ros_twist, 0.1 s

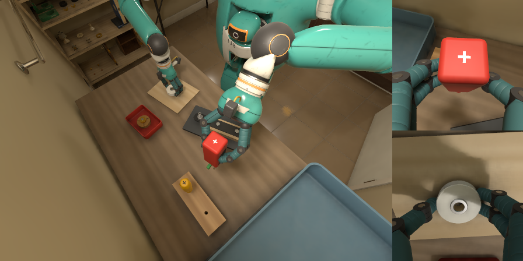R 400 -208 28, 0 3 -100, 9 100 3, 49, tips 0 -34 146, 12 32 147, -12 33 147. L 640 167 287, 70 -4 -71, -8 -100 -2, 36, tips 0 31 145, 12 -22 146, -12 -22 146. Base. Camera 772 230 675, -34 -30 -89, -55 83 -7

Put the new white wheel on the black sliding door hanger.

right_twist: {linear: {x: 0.000, y: 0.000, z: 0.000}, angular: {x: 0.00, y: 0.00, z: 0.00}}
right_gripper: {position: 0.033}
right_thumb: {thumb_x: 0.000, thumb_y: 0.066, thumb_z: -0.014}
right_index: {index_x: 0.000, index_y: -0.047, index_z: -0.009}
right_middle: {middle_x: 0.000, middle_y: -0.047, middle_z: -0.009}
left_twist: {linear: {x: 0.000, y: 0.000, z: 0.000}, angular: {x: 0.00, y: 0.00, z: 0.00}}
left_gripper: {position: 0.021}
left_thumb: {thumb_x: 0.000, thumb_y: 0.000, thumb_z: 0.000}
left_index: {index_x: 0.000, index_y: 0.000, index_z: 0.000}
left_middle: {middle_x: 0.000, middle_y: 0.000, middle_z: 0.000}
cmd_vel: {linear: {x: 0.000, y: 0.000}, angular: {z: 0.00}}
